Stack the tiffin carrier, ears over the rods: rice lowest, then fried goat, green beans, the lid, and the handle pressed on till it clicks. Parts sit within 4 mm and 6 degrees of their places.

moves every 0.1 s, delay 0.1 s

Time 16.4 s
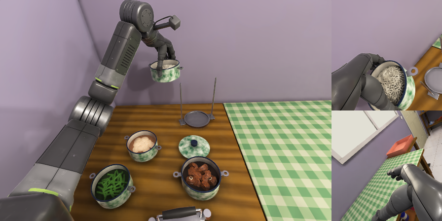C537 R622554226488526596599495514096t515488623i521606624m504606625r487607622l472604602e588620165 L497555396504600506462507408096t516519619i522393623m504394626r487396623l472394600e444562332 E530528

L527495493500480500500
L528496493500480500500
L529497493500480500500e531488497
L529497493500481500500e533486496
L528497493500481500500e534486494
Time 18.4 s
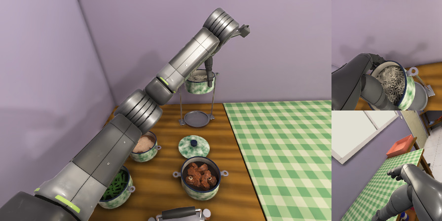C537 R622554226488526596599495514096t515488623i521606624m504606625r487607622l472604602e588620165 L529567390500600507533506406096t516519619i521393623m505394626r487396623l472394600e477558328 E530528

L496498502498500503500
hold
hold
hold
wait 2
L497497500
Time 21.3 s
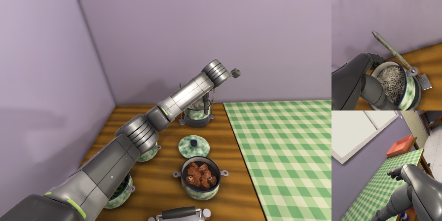C537 R622554226488526596599495514096t515488623i521606624m504606625r487607622l472604602e588620164 L527603390496600505533506406096t516519619i521393623m505394626r487396623l472394600e471580326 E530528

L499514499e498508497
L499507499e499504499
L499504499e499502499
hold
L499498500
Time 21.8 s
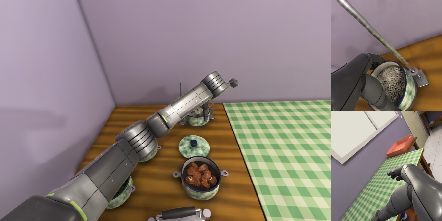C537 R622554226488526596599495514096t515488623i521606624m504606625r487607622l472604602e588620165 L527609390496600505533506406096t516519619i521393623m505394626r487396623l472394600e471583325 E530528

hold
hold
hold
L499499499500500500500t502494502i499509503m500507501r501503501
Lt499500500i500500501m500500501r500500501
L498497499t499501499i500499499m500499499r500499499l500499499
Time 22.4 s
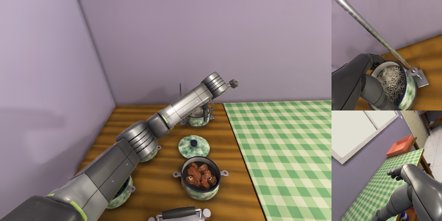C537 R622554226488526596599495514096t515488623i521606624m504606625r487607622l472604602e588620165 L528610390496600505533506406096t517519619i521392623m505393626r487396623l472394600e471583325 E530528

L498495500t498502499i500500499m500499499r500498499l500498499
L498492500t499502498i500501499m500498498r500498498l500497498
L499488499t499502499i500498498m500497499r500497498l500497498
L499477499t501506495i499489492m500488492r500489493l500491493
L499466500t497511491i499482485m500485489r500481488l499488490
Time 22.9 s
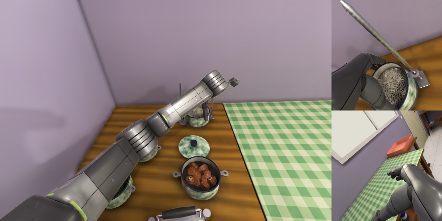C537 R622554226488526596599495514096t515488623i521606624m504606625r487607622l472604602e588620165 L528607391496600505533506406096t516523617i522391623m504390624r487393621l472391599e471582326 E530528

L499454500t498511491i500484487m500484487r501484490l499490491
L499449499t499506494l499494494
L499446499r500494495l499496495
L499445500
L499445500e508463500
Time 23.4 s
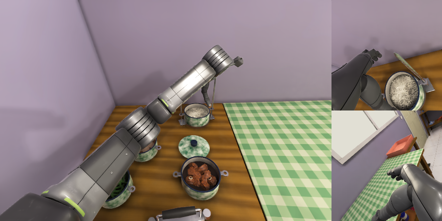C537 R622554226488526596599495514096t515488623i521606624m504606625r487607622l472604602e588620165 L528584390496600505533506406096t515535608i521373609m504372610r488373608l470378587e475567328 E530528

L499446499e508461499
L498451499
L498459499
L498469500
L499480500
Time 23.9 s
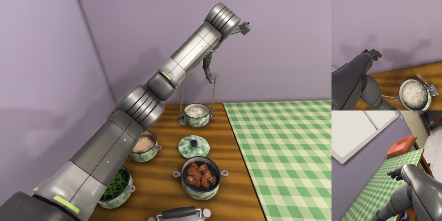C537 R622554226488526596599495514096t515488623i521606624m504606625r487607622l472604602e588620165 L528563390496600505533506406096t515535608i521373609m504372610r487371606l471379588e479553327 E530528

hold
L498496500
hold
hold
R498497499 L499497499
R498492499e498493496 L498491499501500500500e502495496
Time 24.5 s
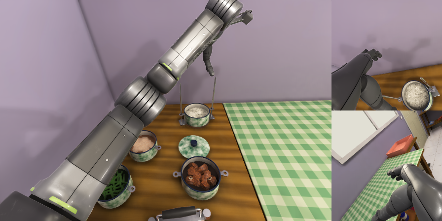C537 R622554226488526596599495514096t515488623i521606624m504606625r487607622l472604602e588620165 L528558390496600505533506406096t515535608i521373609m504372610r487371606l471379588e480549326 E530528

R498485498e496486493 L498482498e504488492
R498478498501500499500e494479492 L498475497501501499500e506479489
R498473498e497475492 L498473498e507473487
R498470499e501471492 L498470500e508468485
R498472500e501472493 L499473500e507468486
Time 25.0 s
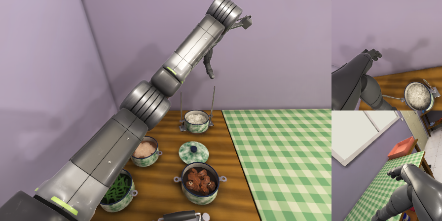C535 R624554229488525596599495514096t515488623i521606624m504606625r487607622l472604602e589620166 L530557394497600506532507406096t515535608i521373609m504372610r487371606l471379588e484550327 E530528

R499476500e498475495 L499477500e505470488
R499477500e497477496 L499478500e504471488
R499477500e496477497 L498478500e504470488
R498478500e496477497 L499478500e504470488
R498477500e497477497 L499478500e505469488
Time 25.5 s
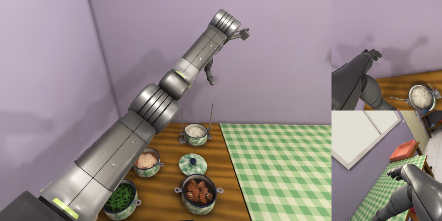C532 R628556236488525596599495514096t515488623i521606624m504606625r487607622l472604602e592620170 L534558401496600506532507405096t515535608i521373609m504372610r487371606l471379588e492546326 E530528

R499476500e499476497 L499476500e505466487
R499478500e498477497 L499478500e505468488
R499478500e498478497 L498479501e505467488
R498479501e498478498 L499480500e506466488
R499479500e498478498 L499480500e506464487
